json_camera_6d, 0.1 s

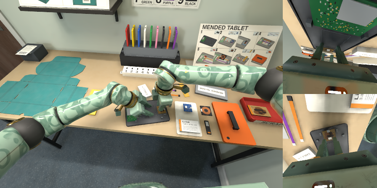R 90 59 588, 0 62 78, 14 77 -62, 22. L 41 78 598, 66 39 65, -14 -78 61, 40. Base. Head -4 52. Camera 536, 0 -62 -78
{"right": {"position": [0.090, 0.059, 0.588], "rotation": [0.990, -0.112, 0.089, 0.143, 0.774, -0.617], "gripper": 0.022}, "left": {"position": [0.041, 0.078, 0.598], "rotation": [-0.741, 0.493, 0.456, -0.140, -0.778, 0.613], "gripper": 0.040}, "base": [0.000, 0.000, 0.000], "head": [-0.074, 0.899]}

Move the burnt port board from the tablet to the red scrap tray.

{"right": {"position": [0.091, 0.063, 0.594], "rotation": [0.990, -0.112, 0.090, 0.143, 0.773, -0.618], "gripper": 0.022}, "left": {"position": [0.041, 0.085, 0.607], "rotation": [-0.752, 0.487, 0.445, -0.141, -0.778, 0.612], "gripper": 0.040}, "base": [0.000, 0.000, 0.000], "head": [-0.073, 0.900]}
